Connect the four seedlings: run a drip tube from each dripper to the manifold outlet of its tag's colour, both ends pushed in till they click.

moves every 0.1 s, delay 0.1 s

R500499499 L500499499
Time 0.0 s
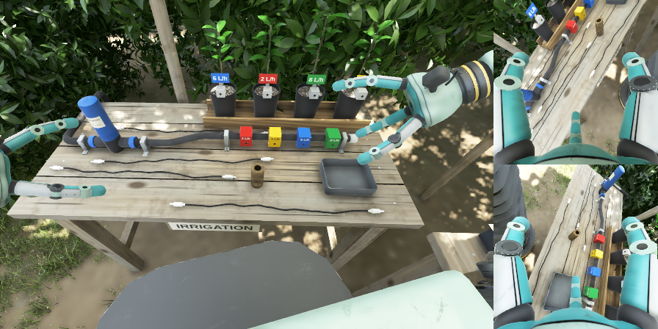C552 R551577332420559509509497600142t500418647i571541647m429541647e628587282 L420586312555559559577492436142t500582647i571459647m429459647e356581222

R500496499 L500496499
R500489499e500490501 L500489499e500492502
R500480498e500481501 L500480498e500482501
R500470498e500471501 L500470498e500473502
R500465498e500466502 L500465498e500468502
R500464498e500466502 L500464498e500468503
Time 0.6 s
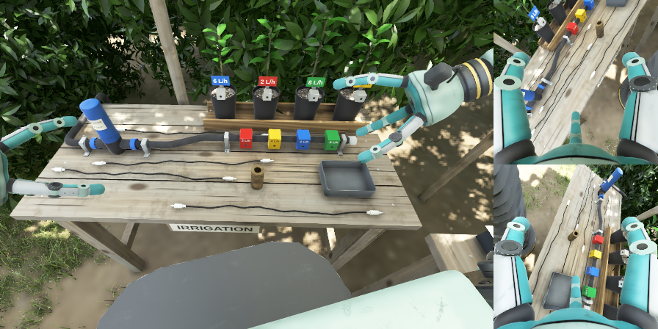C552 R551576332420559509509497600142t500418647i571541647m429541647e628585283 L420585312555559559577492437142t500582647i571459647m429459647e356579222

R500466499e500467502 L500466499e500469503
R500469499e500470501 L500469499e500471502
R500476499e499475499 L500476499e501475499
Re499484498 Le501482498
hold
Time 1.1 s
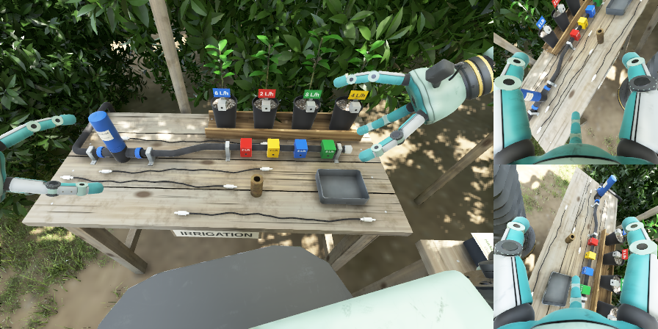C552 R551575332420559509509497600142t500418647i571541647m429541647e628586283 L420584312555559559577492437142t500582647i571459647m429459647e356580222

hold
hold
R501497499 L500498499
R501497499
hold
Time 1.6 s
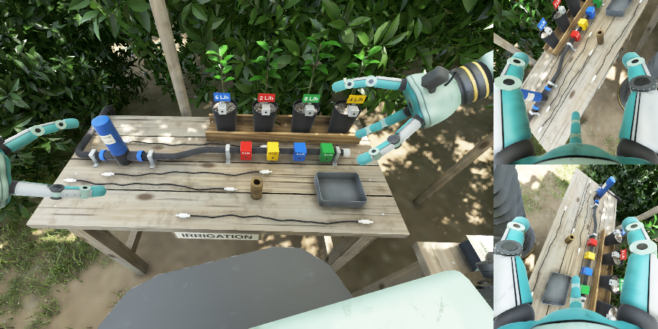C552 R550577332420559509509497600142t500418647i571541647m429541647e628587282 L420586312555559559577492436142t500582647i571459647m429459647e356581222

hold
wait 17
R498500500497501502500t500505500i496498500m504498500 L500499499499499497500t500495500i495503500m505503500
R497500501495503504500t500512500i490494500m510494500 L500500500498498494500t500488500i489506500m511506500
R497500501495503504500t500511500i490494500m510494500 L500500500497498493500t500488500i490506500m510506500
R498500500496502503500t500509499i491495499m509495499 L500500500498498495500t500491500i491505500m509505500
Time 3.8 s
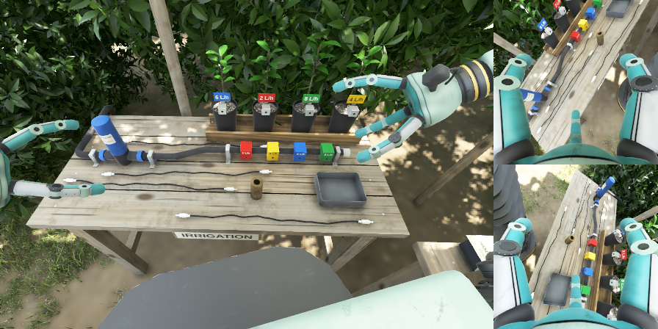C552 R550577332419558509510500599136t500424647i566538647m434538647e628588283 L420586312556559559577490437135t500576647i565462647m435462647e356581222

Rt500506500i491495500m509495500 Lt500494500i490506500m510506500
Rt500505500i490494500m510494500 Lt500495500i490506500m510506500
Rt500506500i490494500m510494500 Lt500495500i491505500m509505500
Rt500507500i490494500m510494500 Lt500493500i490506500m510506500
Rt500508500i490494500m510494500 Lt500492500i490506500m510506500
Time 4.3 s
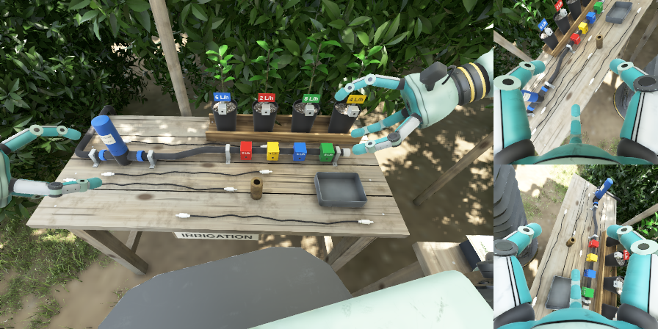C552 R550577333418557508512503599101t500438647i549528647m451528647e627589283 L420586313557557559578486439102t500563647i549472647m451472647e357582221

Rt500508500i490494499m510494499 Lt500492499i490506499m510506499
R500498498t500508500i490494495m510494495 L500498498t500492499i490506494m510506494
R500497497t500508500i490494490m510494490 L500497497t500491500i490506490m510506490
Rt500509500i489494488m511494488 Lt500491500i489506487m511506487
Rt500511495i490494491m510494491 Lt500488495i490506491m510506491
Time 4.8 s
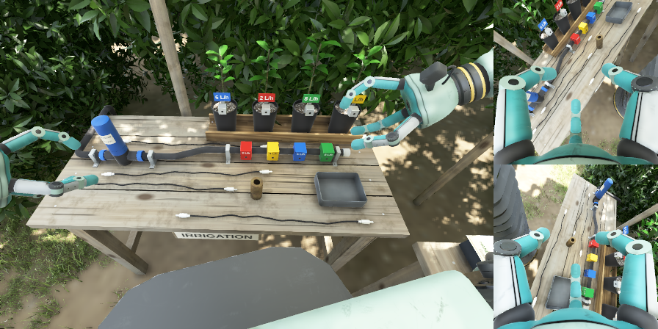C552 R550577333418557508512503599070t500449647i534519642m466519642e627589283 L420586312557557559578486439070t500551646i534481641m466481641e357582221

Rt500512491i490495495m510495495 Lt500488491i490505496m510505496
Rt500512488i492496498m508496498 Lt500488488i493504499m507504499
Rt500512490i495497499m505497499 Lt500488491
Rt500509495 Lt500491495
Rt500507498 Lt500493498
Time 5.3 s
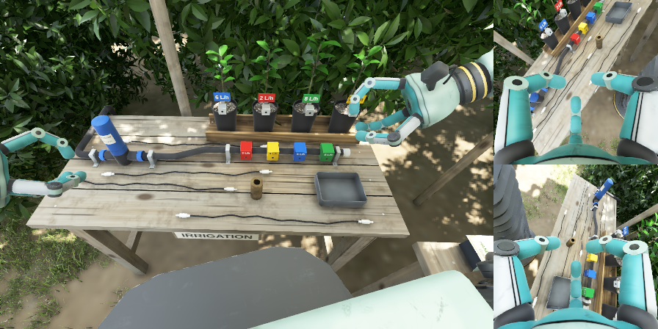C552 R550577332418557508512503599035t500470633i520512633m480512633e627589283 L420586312557557559578486439036t500530634i521488633m479488633e357582221

Rt500505499 Lt500495500
Rt500495502i498499499m502499499 L502497499500500498500t500506503i497502499m503502499
Rt500498501i500500501m500500501 L505495498500500495500t500500501i499500500m501500500
Rt500503499i500500501m500500501 L509492498500500492500t500497499e501503501
Ri501500500 L513489498499500488500i501499500m499499500e501502501
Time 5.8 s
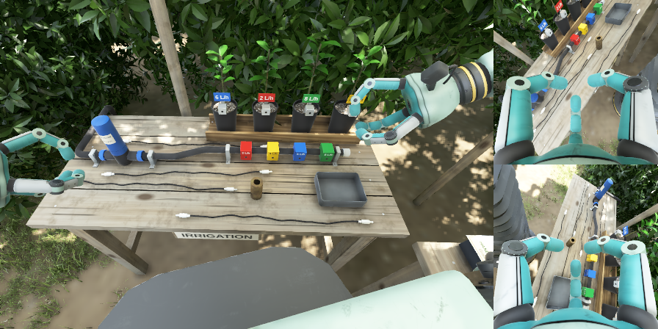C552 R550577332418557508512503599033t500472634i519511633m481511633e627589283 L421585312558556559577484439031t500527634i519489632m481489632e357583221

Rt500504499 L516485497498500484500i501500500m499500500e501502501
Rm500500499 L519481497497499480500e501503501
L521476496496499475500e502505501
L521471497495498472500e501504500
L521466497494498468500e502506500
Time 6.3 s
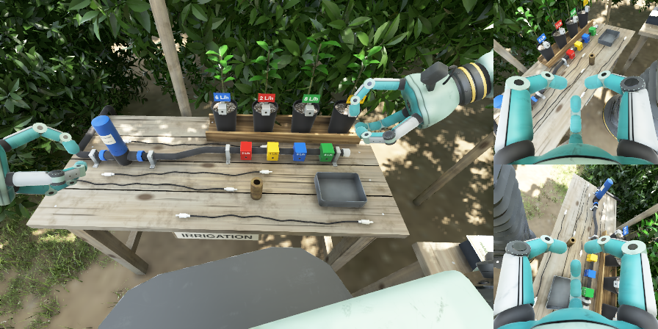C552 R550577332418557508512503599030t500477632i520511632m480511632e627589283 L428579312569543558572464440030t500523633i520489632m480489632e357583221

L519461497493498464500e502507499
L516457498491497460500e503508500
L511454499488497456500e503509499
L505451501486497453500e503509499
L498449504484496451500e503509500
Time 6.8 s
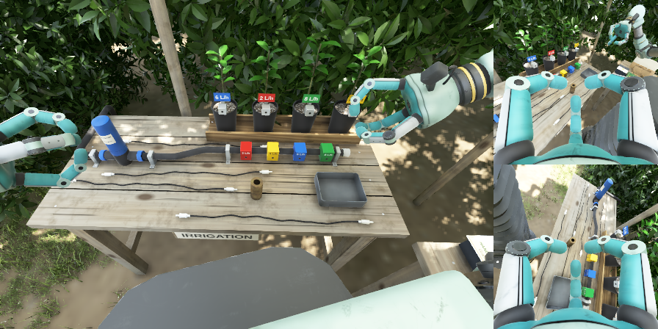C552 R550577332418557508512503599030t500477632i520511632m480511632e627589283 L434565311580515558551432447030t500523633i520489632m480489632e358585220

L490450507482496448500e504510499
L481452511479495446500e504510500
L472457514477495444500e504510499
L464463518475495443500e504511499
L457473521474495441500e504511498
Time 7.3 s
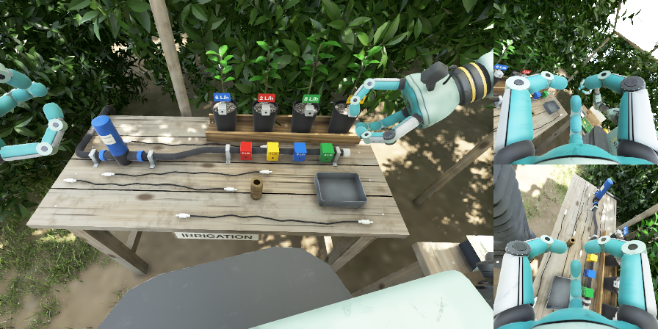C552 R550577332418557508512503599030t500477632i520511632m480511632e627589283 L429544315571473565488404473030t500523633i520489632m480489632e359588219

L451483524472495441500e504510498
L446496526470494440500e504510497
L443508528468493440500e504510497
L443520526469493441500e504510496
L445532524469492443500e504509497
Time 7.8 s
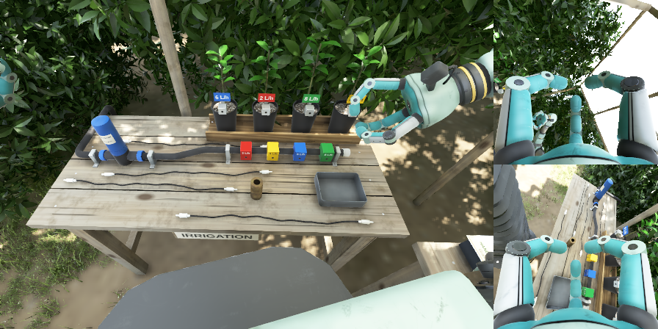C552 R550577332418557508512503599030t500477632i520511632m480511632e627589283 L411538325541458581429430499030t500523633i520489632m480489632e360591218

L449543521468491445500e504509497
L455553517468491448500
L462560512468490451500
L469565507469490454500e504507498
L475567501469490457500e504507498
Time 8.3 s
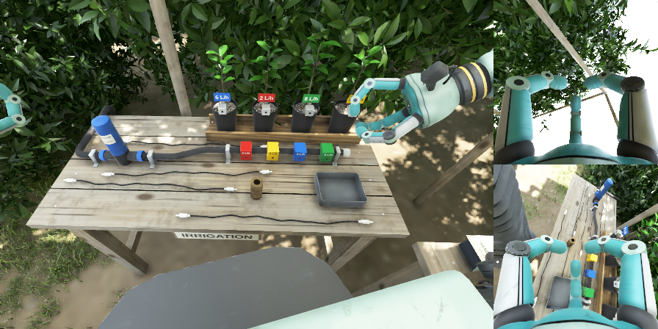C552 R550577332418557508512503599030t500477632i520511632m480511632e627589283 L390557334504482598400503504030t500523633i520489632m480489632e362595216

L482567496470490460500e503507498
L488566491471490464500e503506498
L493563487472491468500e502505498
L497558484474492472500e502504498
L500552482476492475500e502503499
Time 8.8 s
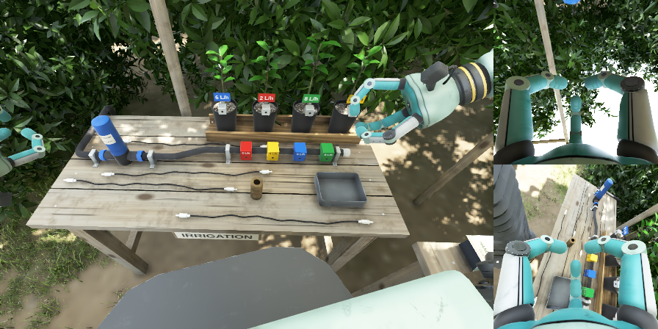C552 R550577332418557508512503599030t500477632i520511632m480511632e627589283 L383584332492522597415549482030t500523633i520489632m480489632e363598215

L503546482478493478500e502504500
L504540482481494482500e502503500
L505534483483495485500e501502500
L504527484486496488500e501502500
L504520486489496491500e501501500
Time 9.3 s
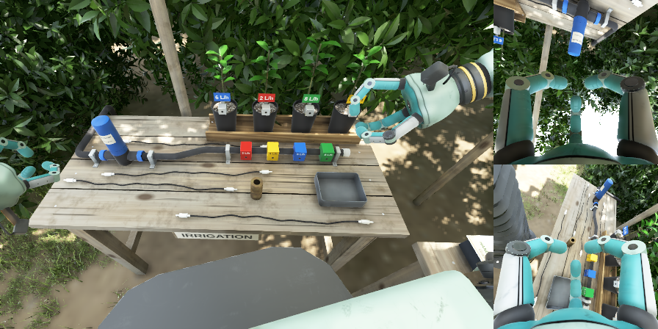C552 R550577332418557508512503599030t500477632i520511632m480511632e627589283 L384602326493549587432562460030t500523633i520489632m480489632e364599214

L503514489492497493500e501501501
L502509492e501500501
L501504495497499498500e500500501
hold
hold
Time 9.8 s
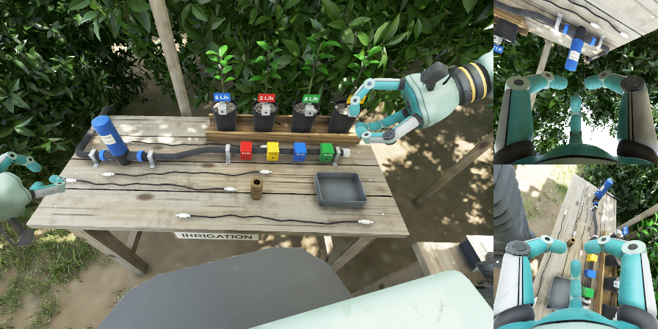C552 R550577332418557508512503599030t500477632i520511632m480511632e627589283 L385607323495557582439563452030t500523633i520489632m480489632e364599213

L500499499
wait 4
R498497498500500502500
R495495498498501504500e499502501
R492493497497501506500e499502501
R489490496495502508500e500501500
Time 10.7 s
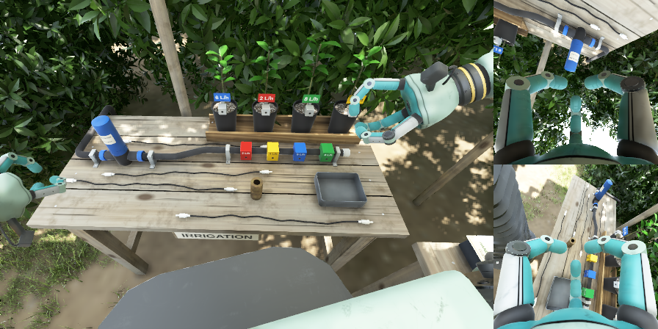C552 R549577332417556508512504599030t500477632i520511632m480511632e627590283 L385608323495557582439563452030t500523633i520489632m480489632e364599213

R486487495493502511500e500501499
R484483495491503514500e499502500
R482479495489503516500e499502500
R480476494486503518500e499503500
R479472494483504521500e499503499
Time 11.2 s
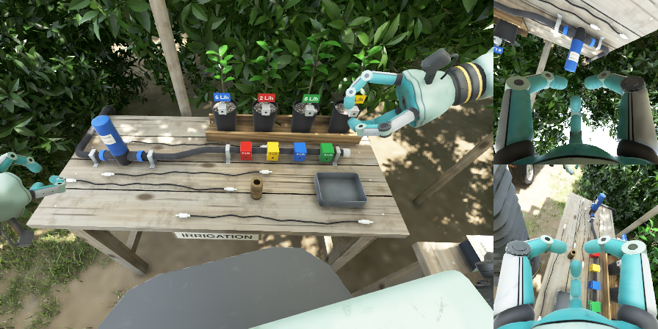C552 R543571331409542505514517598030t500477632i520511632m480511632e627590282 L385607323495557582439563452030t500523633i520489632m480489632e364599213

R479468494480504524500e499504498
R481464495476504526500e499505498
R483460497473504528500e498505499
R486456500469504530500e498505499
R490454503465504532500e498505498
